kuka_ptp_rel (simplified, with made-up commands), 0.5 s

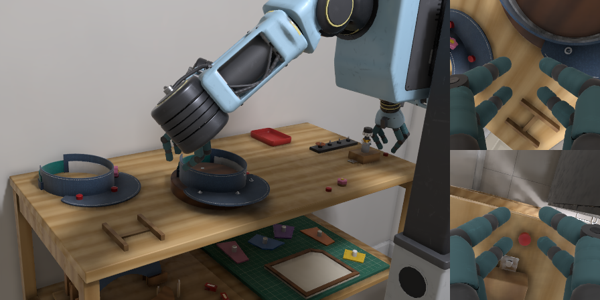R joints 0 28 8 86 11 -83 157, 417 -498 834, 8 -31 -95, -96 -27 1, 27, tips 19 -22 131, 19 22 131, -19 22 131, -19 -22 131. L joints 1 55 -26 125 31 -78 74, 420 270 926, 37 4 -93, -80 -50 -34, 27, tips 18 22 131, 19 -21 131, -19 -22 131, -19 22 131. Torso joints 815. Base. Camera -556 864 1365, 76 -56 -34, -57 -82 5

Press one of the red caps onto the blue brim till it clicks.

R: PTP_REL {A1 0.31, A2 -0.20, A3 -0.18, A4 -0.62, A5 -0.23, A6 0.38, A7 -0.02}
R: GRIP(27.6)
L: GRIP(27.1)
